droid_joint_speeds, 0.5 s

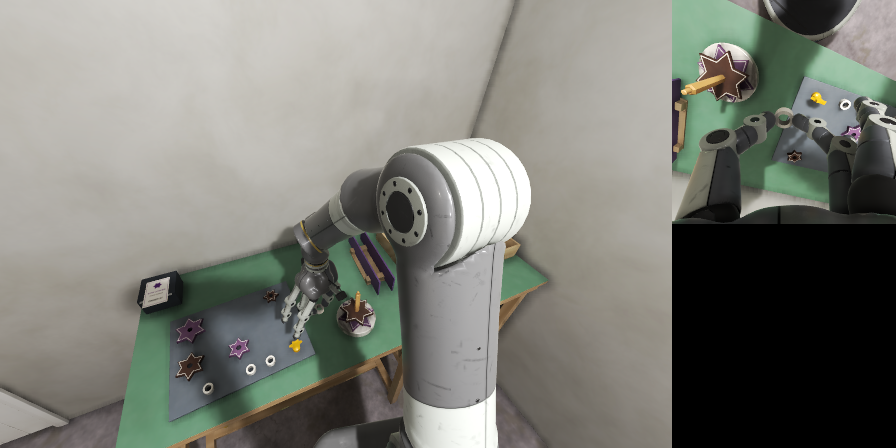R joints -3 17 16 122 -19 49 -113, 478 128 178, 0 1 -100, -53 85 1, 21, tips 0 -23 176, 30 99 175, 0 21 178, -30 98 174. Torso joints 774. Base. Camera 25 144 854, 77 -11 -63, -15 -99 0

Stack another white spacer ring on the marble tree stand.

[0.39, 0.00, -0.12, -0.14, 0.02, 0.13, -0.54, 0.96, 0.000, 0.000, 0.000, 0.000, 0.000, 0.000, 0.000, 0.000, 0.000, 0.000, 0.000, 0.000, 0.000, 0.000, 0.000, 0.000]
